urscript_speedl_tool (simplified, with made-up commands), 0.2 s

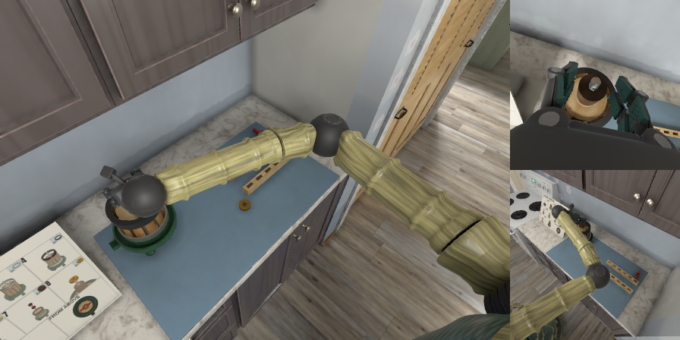R -350 645 458, -54 64 55, 70 -2 71, 66. Base. Camera 923, 0 78 63, 100 0 0

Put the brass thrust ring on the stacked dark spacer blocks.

speedl(in_tool([-0.026, 0.055, -0.109, -0.06, -0.02, 0.06]), a=5)
rq_move(115)
set_base([0.000, 0.000, 0.00])
